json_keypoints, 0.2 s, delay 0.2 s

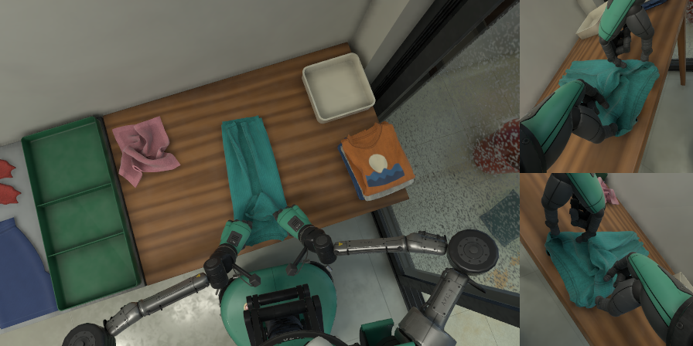R 420 -59 42, 7 4 -100, 84 54 8, 18, tips 15 24 124, 15 70 125, 6 44 74, -10 40 66, -21 39 59. L 410 71 41, 5 -5 -100, -81 58 -7, 18, tips 15 -23 124, 15 -70 125, 7 -44 74, -10 -40 66, -22 -39 60. Base. Camera 406 24 1164, 16 -3 -99, -20 -98 0
{"right": {"points": [411.6, -63.7, 162.1, 403.8, -69.2, 40.9, 436.0, -48.5, 44.0], "thumb": [15.2, 23.7, 124.2], "index": [15.4, 70.4, 125.3], "middle": [6.4, 43.7, 74.0], "ring": [-9.7, 40.1, 65.6], "little": [-21.1, 38.9, 59.3]}, "left": {"points": [404.4, 77.2, 161.1, 394.2, 82.1, 40.0, 425.4, 59.9, 42.6], "thumb": [14.9, -23.5, 124.3], "index": [15.3, -70.1, 125.1], "middle": [6.6, -43.7, 73.8], "ring": [-10.2, -40.5, 66.3], "little": [-21.6, -39.3, 59.6]}, "base": [0.0, 0.0, 0.000]}

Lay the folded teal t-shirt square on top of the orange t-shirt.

{"right": {"points": [410.4, -64.1, 147.4, 404.4, -68.5, 26.1, 436.5, -47.9, 29.8], "thumb": [15.3, 23.6, 124.2], "index": [15.3, 70.4, 125.3], "middle": [6.4, 43.8, 74.0], "ring": [-9.7, 40.2, 65.8], "little": [-20.8, 38.9, 59.3]}, "left": {"points": [405.4, 76.5, 146.1, 395.3, 81.3, 25.1, 426.4, 59.2, 27.7], "thumb": [15.0, -23.4, 124.3], "index": [15.2, -69.8, 125.1], "middle": [6.6, -43.7, 73.9], "ring": [-10.3, -40.8, 66.1], "little": [-21.5, -39.5, 59.0]}, "base": [0.1, 0.0, 0.000]}
